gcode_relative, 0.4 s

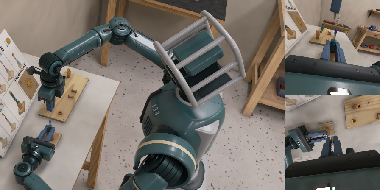R 502 7 1038, -1 -1 -100, 1 -100 1, 9. L 488 45 950, 1 -100 0, -100 -1 0, 14. Base. Camera 112 881 2048, 6 -73 -68, -95 -24 18

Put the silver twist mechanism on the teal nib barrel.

T1 G91 G1 X-9.8 Y26.2 Z-9.9 A0.0 B0.0 C0.0 S0.0
T2 G91 G1 X0.0 Y0.0 Z0.0 A0.0 B0.0 C0.0 S0.0
